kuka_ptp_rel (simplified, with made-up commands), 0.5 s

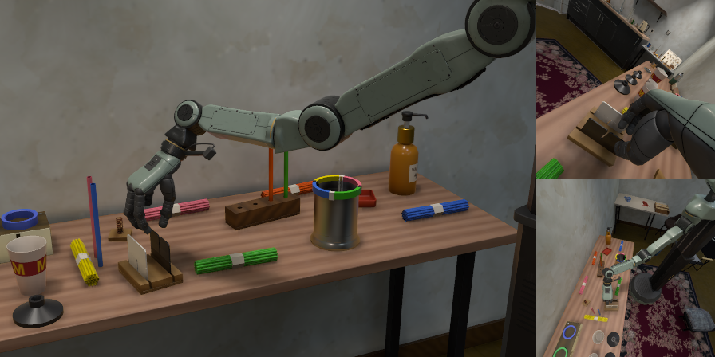R joints -23 49 41 34 -74 -67, 692 387 121, 0 0 -100, 9 100 0, 24, tips 20 35 149, 31 78 150, 8 78 150, -14 48 80. Torso joints 702. Camera -665 1116 814, 73 -58 -36, -62 -79 0

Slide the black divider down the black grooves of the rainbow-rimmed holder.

PTP_REL {A1 -0.01, A2 1.04, A3 -5.87, A4 0.76, A5 4.18, A6 -2.35}
GRIP(23.6)
